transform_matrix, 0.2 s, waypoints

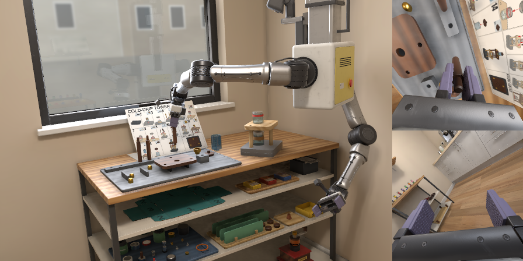R -98 238 682, -7 100 5, 85 8 -52, 94. L 671 289 992, 21 16 -96, 60 -80 0, 18. Base. Camera -595 1670 1344, 62 -76 -21, -78 -62 -6
right matrix: 0.524 0.849 -0.068 -0.098 -0.006 0.083 0.996 0.238 0.852 -0.522 0.049 0.682; gripper: 0.094
left matrix: 0.774 0.597 0.211 0.671 0.576 -0.802 0.158 0.289 0.264 -0.001 -0.964 0.992; gripper: 0.018
base: 0.000 0.000 0.000

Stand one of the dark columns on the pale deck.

right matrix: 0.520 0.851 -0.070 -0.098 -0.011 0.089 0.996 0.238 0.854 -0.518 0.055 0.682
left matrix: 0.768 0.608 0.202 0.614 0.589 -0.794 0.149 0.208 0.251 0.004 -0.968 1.015; gripper: 0.000
